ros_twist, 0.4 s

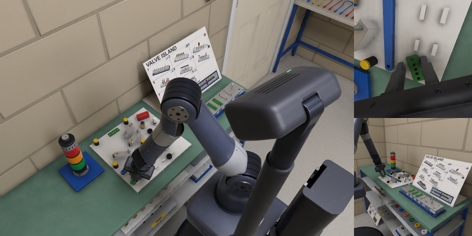R 416 194 828, 34 0 -94, -83 -46 -30, 32. Base. Camera -132 506 1904, 46 -46 -76, -71 -71 0

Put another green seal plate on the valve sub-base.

twist: {linear: {x: -0.001, y: 0.001, z: -0.002}, angular: {x: 0.00, y: 0.00, z: -0.02}}
gripper: {position: 0.000}
cmd_vel: {linear: {x: 0.000, y: 0.000}, angular: {z: 0.000}}
